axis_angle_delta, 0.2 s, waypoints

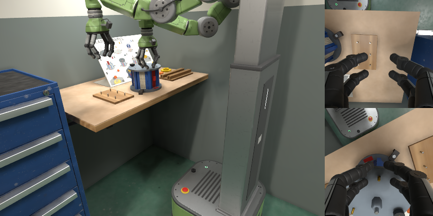R 387 102 946, 0 0 -100, 41 91 0, 17, tips 18 -16 147, 18 16 147, -18 29 147, -18 -30 147. L 440 345 1034, 0 -1 -100, 1 100 -1, 39, tips 18 27 146, 18 -28 146, -18 -28 147, -18 28 147. Base. Camera -369 909 1179, 59 -70 -40, -78 -63 -4

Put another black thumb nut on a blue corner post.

right position: -0.1 -0.9 -0.1; rotation: 0.00 0.00 1.00 29.5; gripper: 1.7; thumb: 0.0 0.0 0.0; index: 0.0 -0.1 0.0; middle: 0.0 0.1 -0.1; ring: 0.0 0.1 -0.1
left position: 0.0 0.0 0.0; thumb: 0.0 0.1 0.0; index: 0.0 -0.1 0.0; middle: 0.0 0.0 0.0; ring: 0.0 0.0 0.0
base: 0.0 0.0 0.0
